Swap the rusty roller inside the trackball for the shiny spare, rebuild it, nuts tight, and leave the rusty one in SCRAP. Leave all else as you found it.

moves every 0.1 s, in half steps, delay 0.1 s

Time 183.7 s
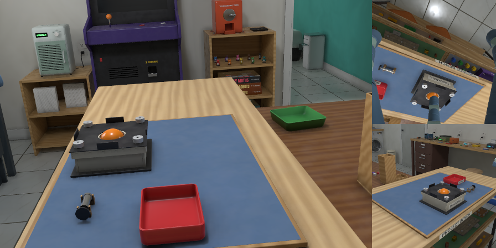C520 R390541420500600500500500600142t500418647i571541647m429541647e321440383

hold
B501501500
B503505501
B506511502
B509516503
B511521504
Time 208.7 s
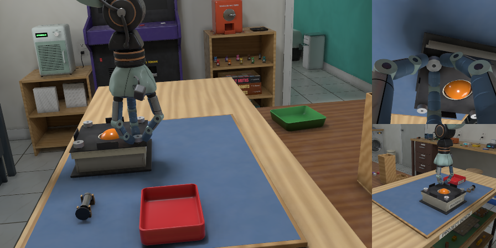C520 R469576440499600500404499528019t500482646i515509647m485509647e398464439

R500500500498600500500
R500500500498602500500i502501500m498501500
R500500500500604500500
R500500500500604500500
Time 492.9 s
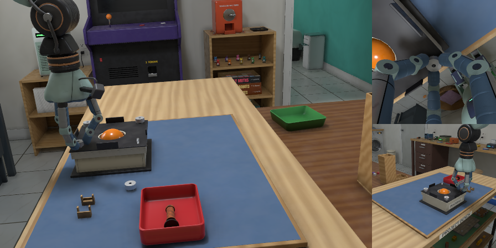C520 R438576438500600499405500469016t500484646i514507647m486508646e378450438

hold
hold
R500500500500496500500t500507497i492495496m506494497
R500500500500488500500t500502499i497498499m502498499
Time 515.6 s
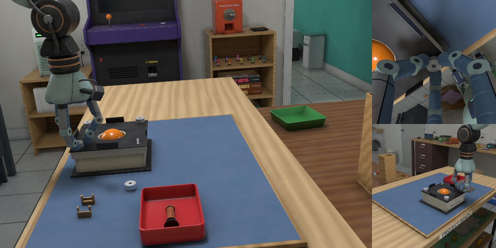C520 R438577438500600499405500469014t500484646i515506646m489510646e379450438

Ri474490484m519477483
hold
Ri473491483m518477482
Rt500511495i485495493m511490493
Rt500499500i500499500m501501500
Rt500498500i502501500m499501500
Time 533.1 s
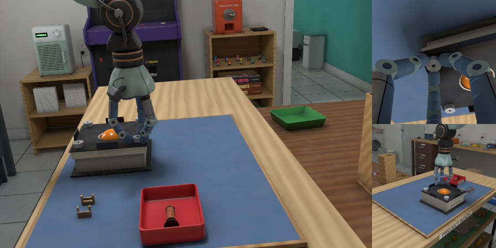C520 R469576440501600500425501566017t500483646i514508647m486508646e397464439

R500500500500586502500
R500500500500604502500i492496496m507496497
R500500500500606500500t500507497i491495495m508495496
R500500500500608500500t500508497i490494494m509495495
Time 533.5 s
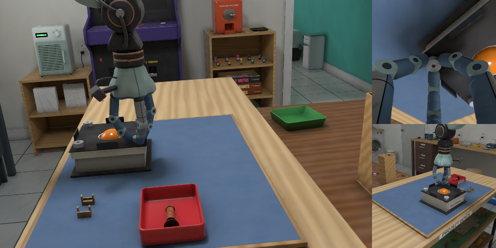C520 R469576440500600500469500595017t500483646i514508647m486508646e397464439

R500500500502610500500m510494495
R498500498502608500500
R498498498500608500500
R498500500500608500500
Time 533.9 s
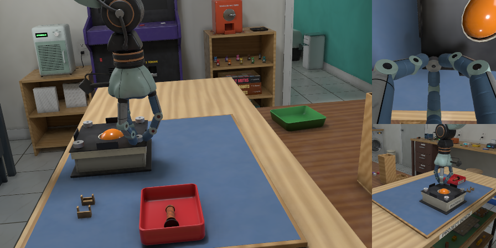C520 R469576440500600500549500587016t500484646i513508646m486508646e397464439

R498500500500608500500
R498498500500608500500
R500500500502608500500
R500500500502608500500
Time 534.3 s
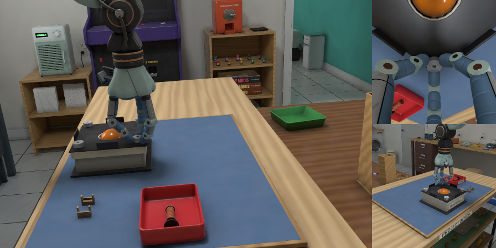C520 R469576440500600499597500524016t500484646i514508646m486509646e397464439

R500498500500608500500
R500498502500608500500
R500500502502608500500
R500500500502610500500
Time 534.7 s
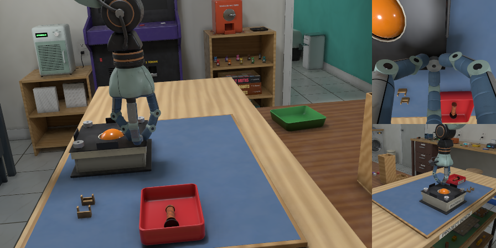C520 R469576440500600499584500446016t500484646i514508646m486508646e397464439

R500498500500610500500
R500498502500608500500
R500500502500608500500
R500500500500608500500
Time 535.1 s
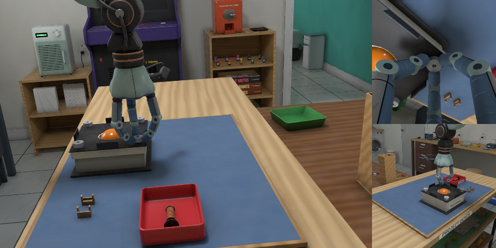C520 R469576440500600500518500402016t500484646i514508646m486508646e397464439

R500498500500608500500
R500498500500608500500
R500500500500608500500
R500500500500608498500
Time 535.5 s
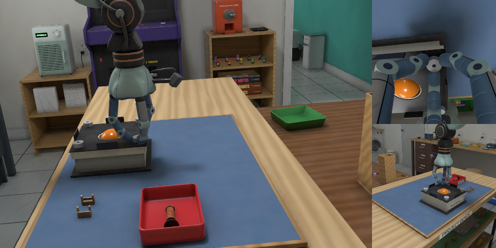C520 R469576440500600500440499420016t500484646i514508646m487508646e397464439

R500498500500602498500
R500498500500562500500i488495495m509494495
hold
R500498500500504500500
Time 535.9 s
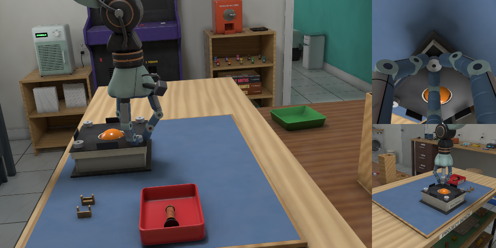C520 R469576440500600499403500475016t500484646i514508646m486508646e397464439

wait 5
Ri489494494
hold
hold
R500498500500498500500t500504498i494497497m505497497
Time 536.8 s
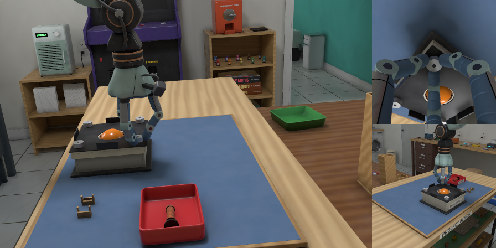C520 R469576440500600499403500477016t500484646i514508647m486508646e397464439

R500498500500488500500t500501500i500500501m501500500
R500498500500452500500t500498500i502501500m498501500
R500498500500414500500t500496500i503502500m497502500
R500500500500396500500
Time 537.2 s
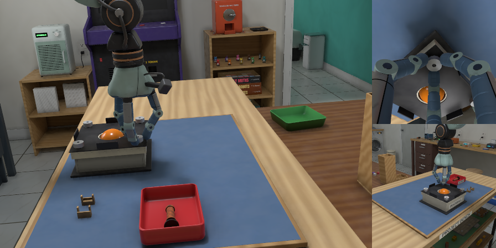C520 R469576440500600500412500453020t500482646i515510647m485509646e397464439

R500500500500392500500t500498500
R500500500500392500500i502501500
R500500500500392500500m499500500
R500500500500392500500
